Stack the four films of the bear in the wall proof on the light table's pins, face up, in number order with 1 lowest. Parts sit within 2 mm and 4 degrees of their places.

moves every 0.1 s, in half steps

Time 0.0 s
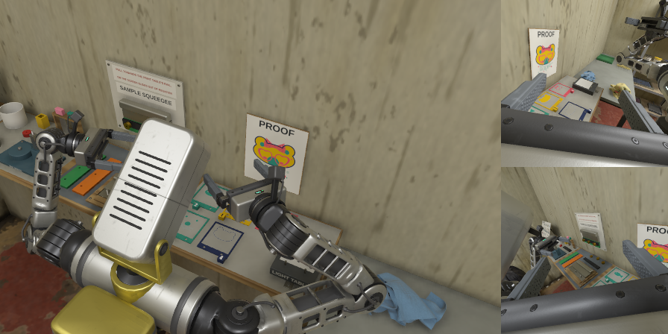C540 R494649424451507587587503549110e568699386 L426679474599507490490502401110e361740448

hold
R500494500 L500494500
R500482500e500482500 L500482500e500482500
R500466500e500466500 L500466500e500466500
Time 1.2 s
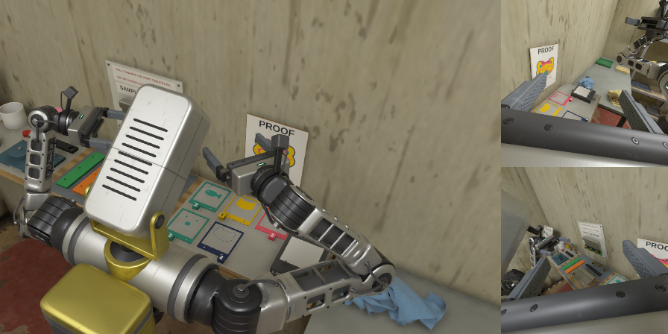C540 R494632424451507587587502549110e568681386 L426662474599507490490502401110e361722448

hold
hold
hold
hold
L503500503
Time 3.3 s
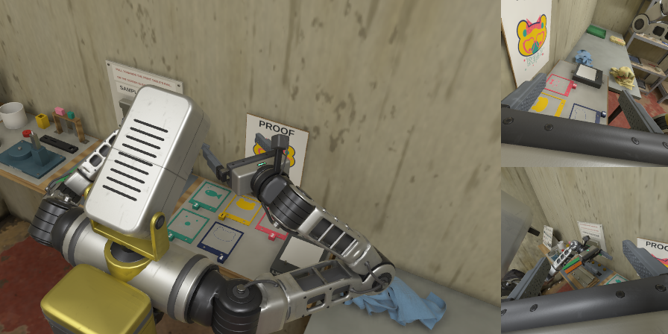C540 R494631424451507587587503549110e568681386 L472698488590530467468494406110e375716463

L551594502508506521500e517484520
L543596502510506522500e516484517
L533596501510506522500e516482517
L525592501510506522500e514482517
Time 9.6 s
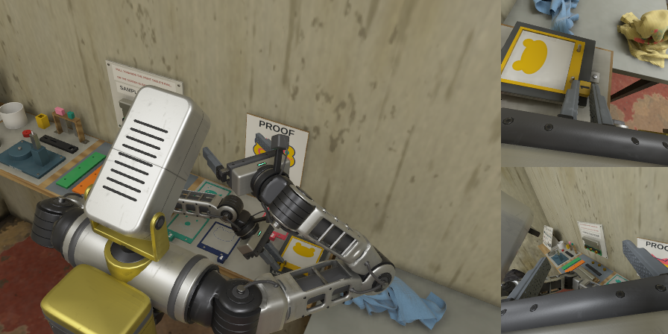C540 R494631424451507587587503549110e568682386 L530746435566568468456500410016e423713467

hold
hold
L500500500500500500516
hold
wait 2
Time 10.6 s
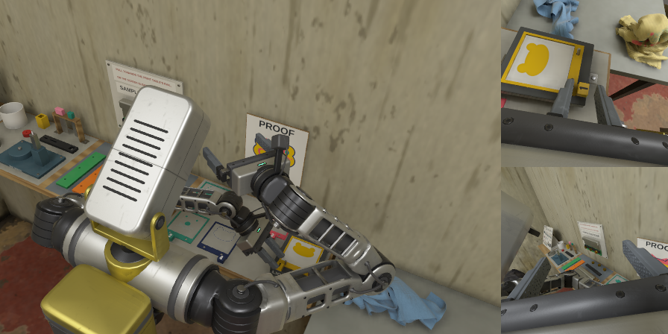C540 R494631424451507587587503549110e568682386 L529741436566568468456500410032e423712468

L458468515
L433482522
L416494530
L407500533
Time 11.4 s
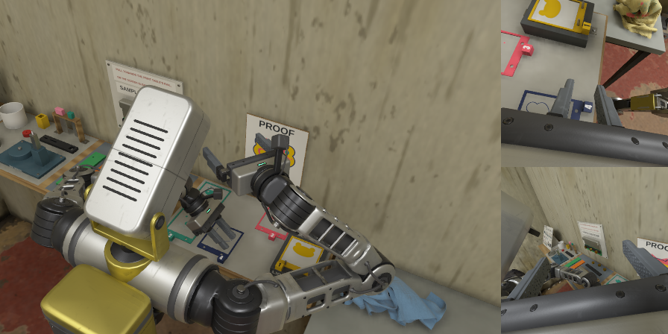C540 R494631424451507587587503549110e568682386 L494739448566569469457500410032e386708472

L405504535e405468483
L405506535499500502500
L405506533499500502500
L405504533
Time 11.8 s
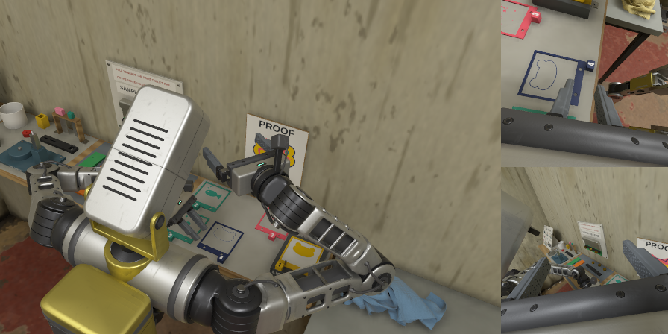C540 R494632424451507587587503549110e568682386 L470740457565570469456500410032e365701467

L405506533
L407508533499500502500
L418510530
L433516524
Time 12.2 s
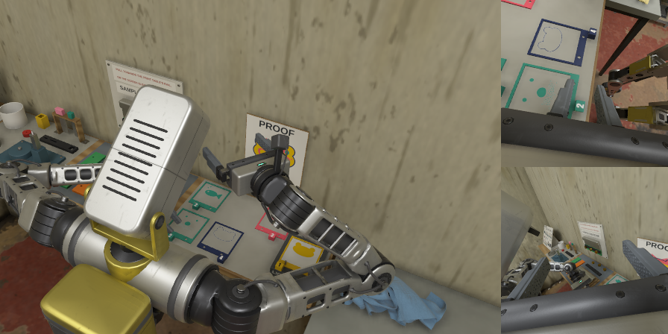C540 R494631424451507587587502549110e568682386 L451742464564570469457500410032e350693458

L451520517501500502500
L470524510
L486520504
hold
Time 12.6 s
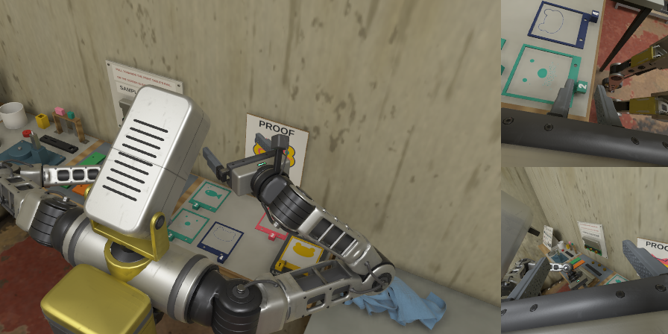C540 R494631424451507587587503549110e568682386 L445746466564571469457500410032e346691454

hold
hold
L512508495
L521516492
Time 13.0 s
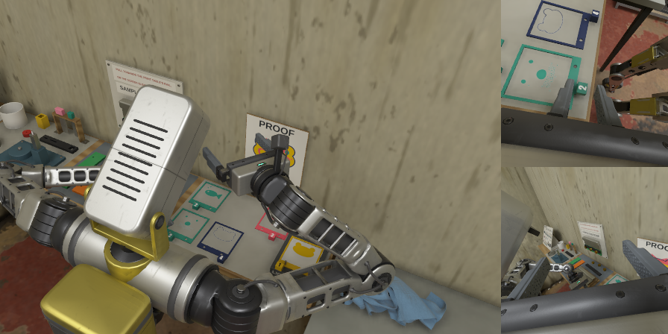C540 R494631424451507587587502549110e568682386 L447747465564571469457500410032e346692455

L519524491
L512530493
L507526498
L502518501
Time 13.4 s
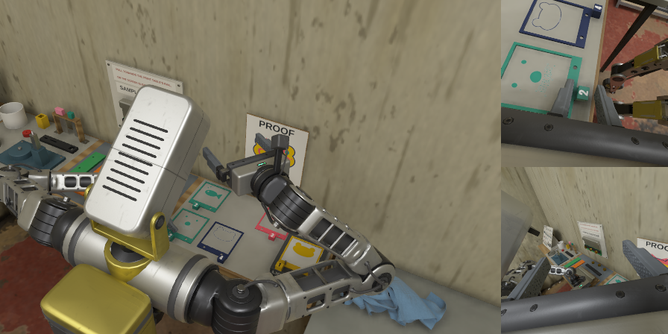C540 R494631424451507587587502549110e568682386 L449753465564571469457500410032e349695456

L500510500
hold
hold
hold
L500500500500500500480
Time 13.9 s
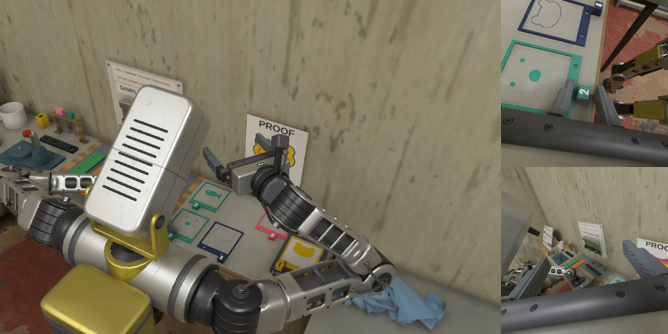C540 R494631424451507587587502549110e568682386 L449753464564571469457500410032e349696456

hold
hold
L500500500500500500494
L500492500
L501478498500500500494
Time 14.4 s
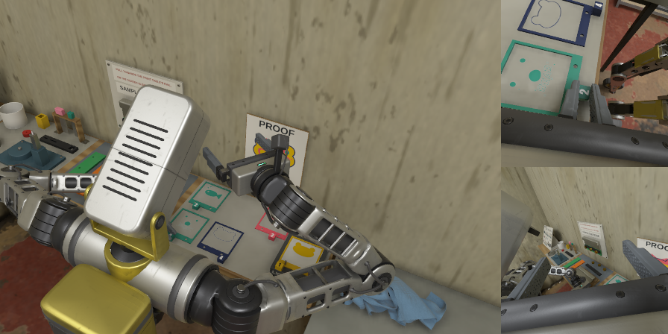C540 R494632424451507587587503549110e568682386 L449753464564571469457500410016e349696456

L507462498
L516446494
L537442488
L565446477e540510535
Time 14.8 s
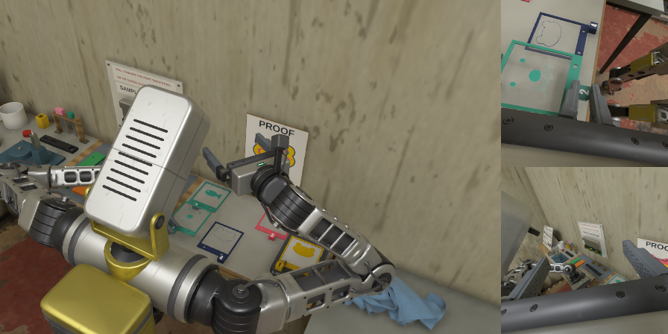C540 R494631424451507587587502549110e568682386 L453742463564571470457500410016e350694458

L586462469e561520547
L597478466
L602490463
L602498463
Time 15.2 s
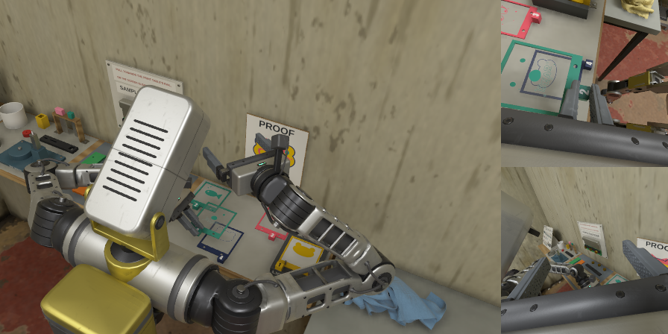C540 R494631424451507587587503549110e568681386 L474737455563571469456500410016e367700468

L602500463
L602500465
L602500465
L602500463
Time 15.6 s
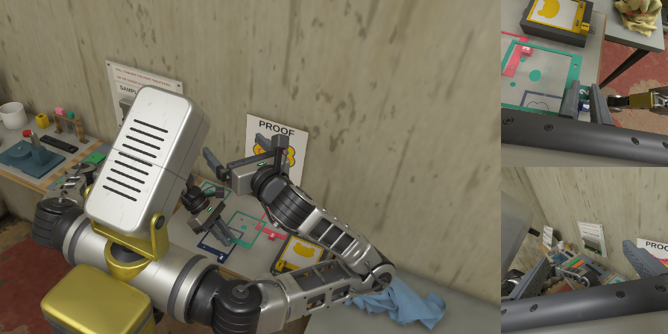C540 R494631424451507587587503549110e568681386 L494737448563571469456500410016e391707474

L602500463
L602500465
L599498466
L595500465
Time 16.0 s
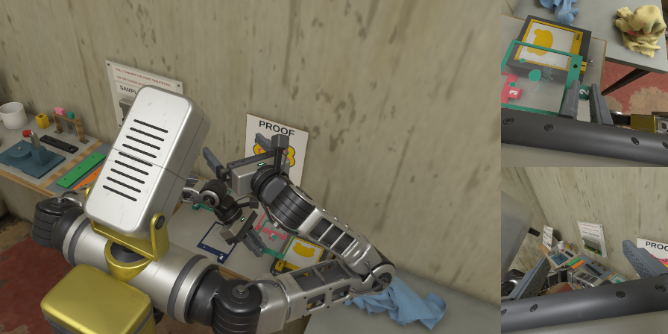C540 R494631424451507587587502549110e568681386 L520737438563571469456500410016e415708472

L586502471
L571506477
L551510483
L529516492
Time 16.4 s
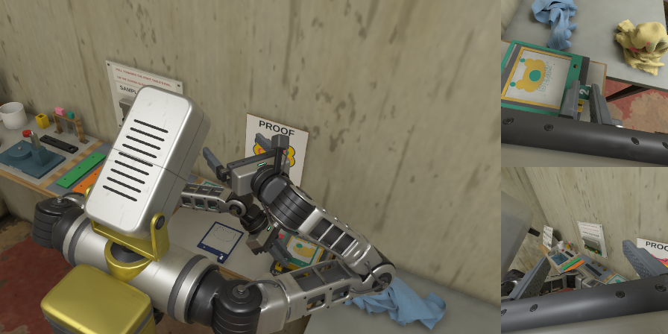C540 R494631424451507587587503549110e568681386 L536738432563571469457500410016e431708466

L514514496
hold
hold
L499500502
hold
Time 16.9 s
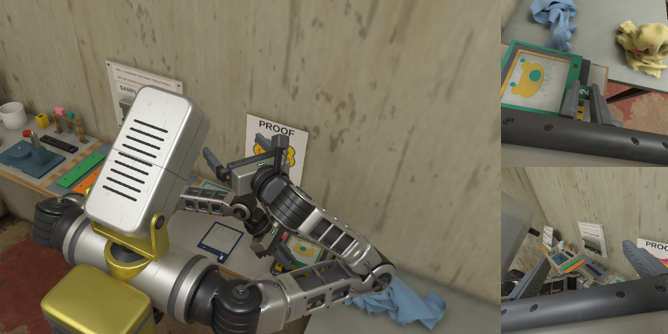C540 R494631424451507587587503549110e568682386 L537740431564571469457500410016e433709465

L499504502
L499508502
L499510502
L500512500
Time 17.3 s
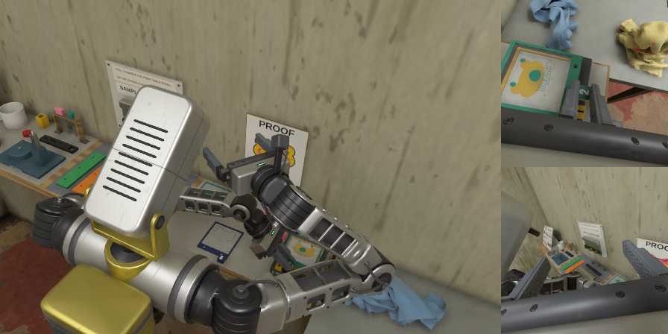C540 R494631424451507587587503549110e568682386 L537741432564571469457500410016e432709465

L500514500
L500514500
L500514500
L500512500
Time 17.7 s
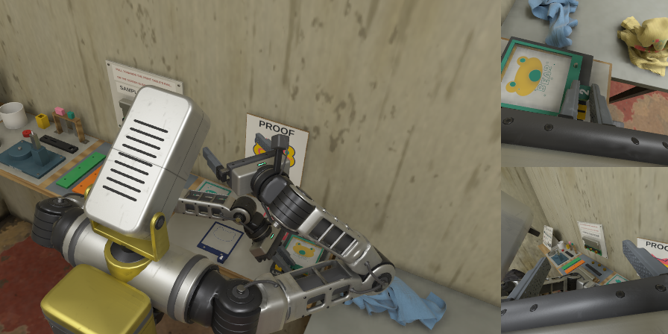C540 R494631424451507587587503549110e568682386 L537744432564571469457500410016e432711464

L500508500
L500504500
hold
hold
L500500500500500500516
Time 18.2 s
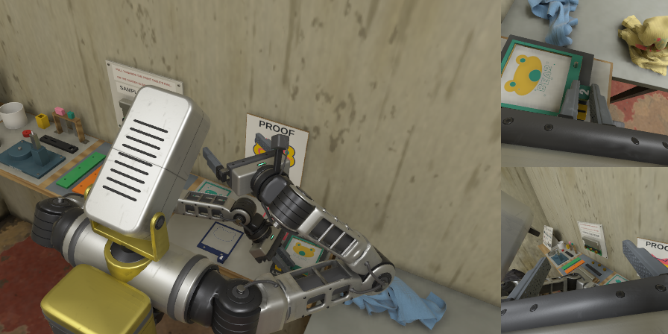C540 R494631424451507587587502549110e568682386 L537745432564571469457500410016e432711464

hold
hold
hold
L500494500
L500484500
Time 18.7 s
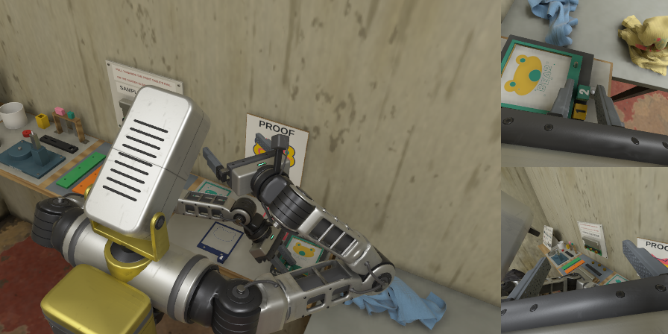C540 R494631424451507587587503549110e568682386 L537745432564571469457500410032e432711464

L499468504
L497454510
L489456530
L476476562499500498500
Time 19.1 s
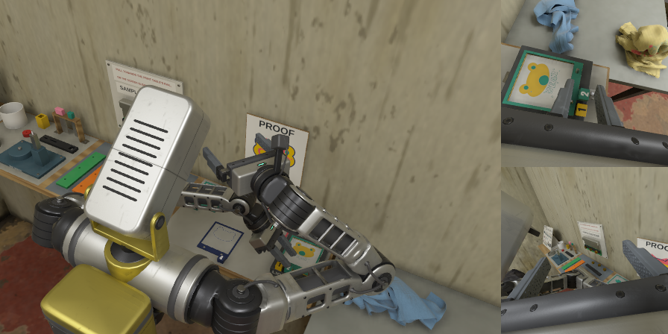C540 R494631424451507587587502549110e568682386 L536736435564571470457500410032e431707467

L467494586
L462506595499500498500
L464510596497500495500
L464512596
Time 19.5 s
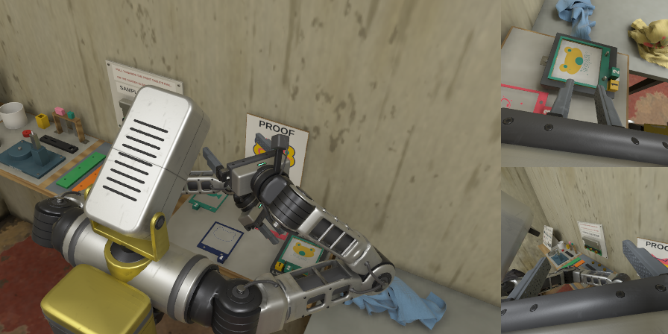C540 R494631424451507587587503549110e568682386 L529737455566568468457500410032e421707471

L467520584499502498500
L475532564499502498500
L484536539499500498500
L492534519
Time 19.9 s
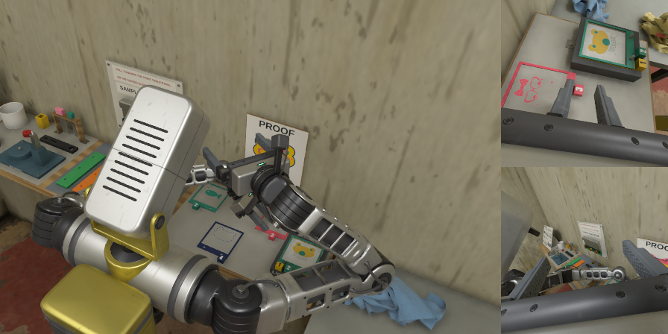C540 R494632424451507587587503549110e568682386 L523743470567567467456499410032e416709471

L498526506
hold
L500502500
hold
hold
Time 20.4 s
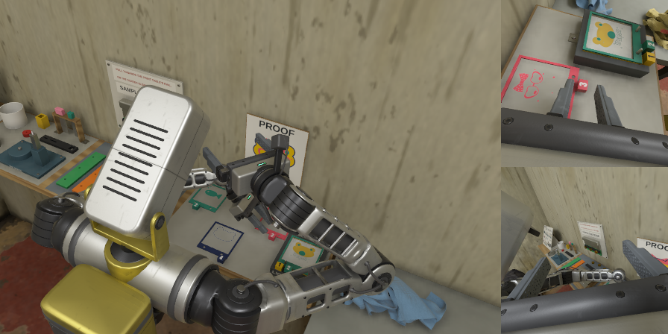C540 R494631424451507587587502549110e568682386 L523746470567567467456500410032e416711470

L512506495
L522514490
L522524488
L517530492
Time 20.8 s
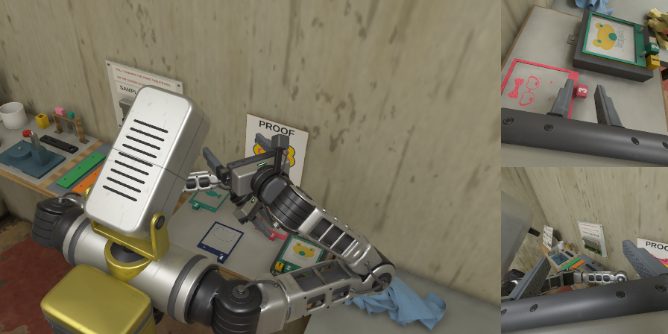C540 R494631424451507587587503549110e568682386 L526749469567567467456500410032e420712469

L509526496
L502520499
hold
L500504500
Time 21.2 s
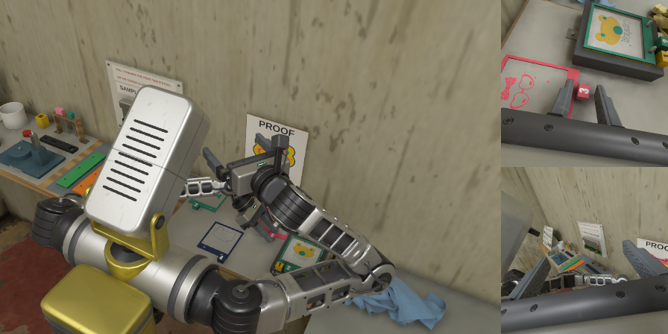C540 R494631424451507587587502549110e568682386 L527753468567567467456500410032e421713467

hold
hold
L500498500500500500480
hold
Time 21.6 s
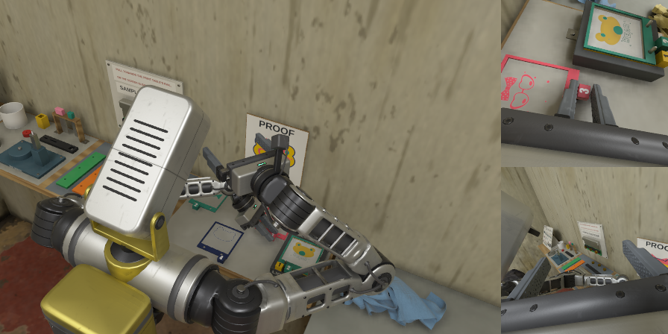C540 R494631424451507587587503549110e568682386 L528753468567567467456500410016e421713467

L500500500
L500500500500500500494
L500498500
L500488500500500500494
L500474500
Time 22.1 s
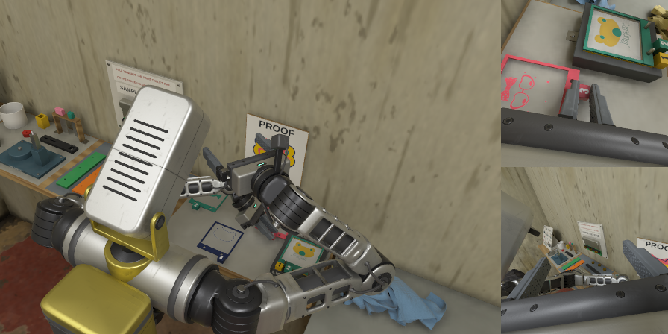C540 R494631424451507587587503549110e568682386 L528752468567567467456500410016e421713468

L500458500
L501444498
L507434483
L514434465
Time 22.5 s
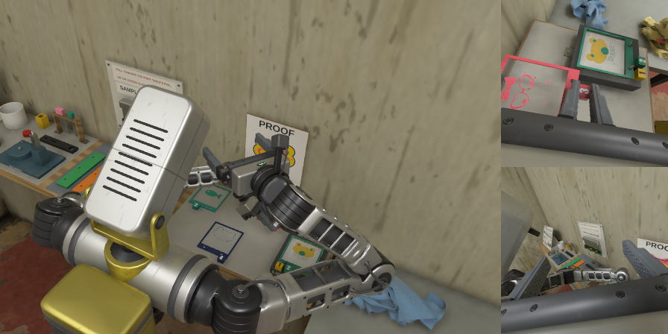C540 R494631424451507587587502549110e568682386 L529739466567567467456500410016e421708470

L526458439
L534486420
L536498413
L536498413
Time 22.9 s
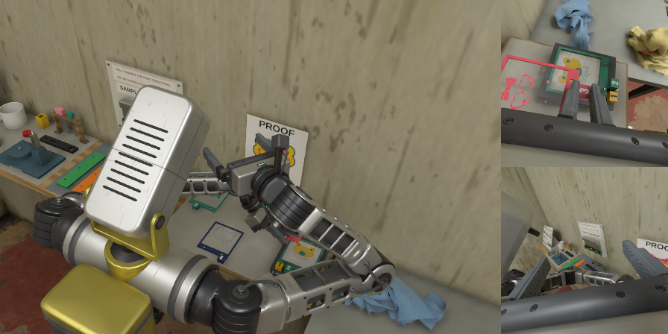C540 R494632424451507587587503549110e568682386 L535735448567567467456500410016e426706469

L535500416
L531502422
L526508433
L521514450
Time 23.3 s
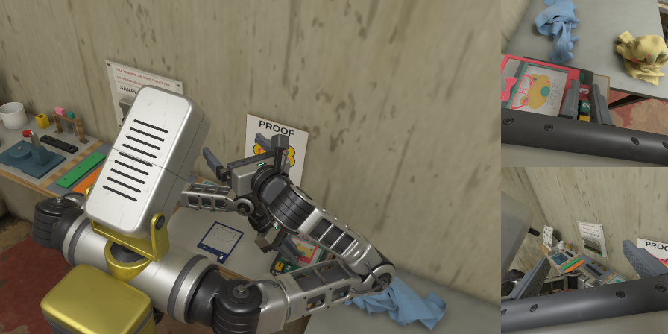C540 R494631424451507587587503549110e568682386 L542736432567567467456500410016e434707465

L513518470
L506518485
L502512494
hold
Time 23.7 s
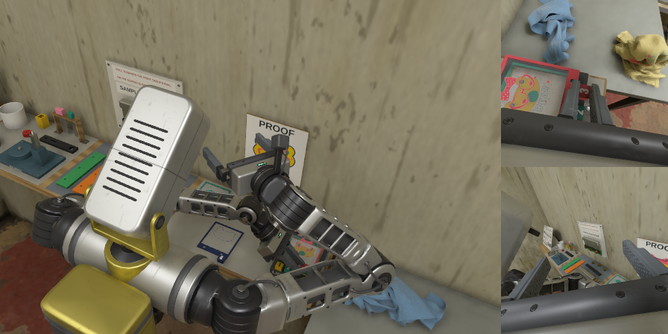C540 R494631424451507587587502549110e568682386 L543740429567567467456500410016e436709463

hold
hold
L499504502
L499508502
L499514502
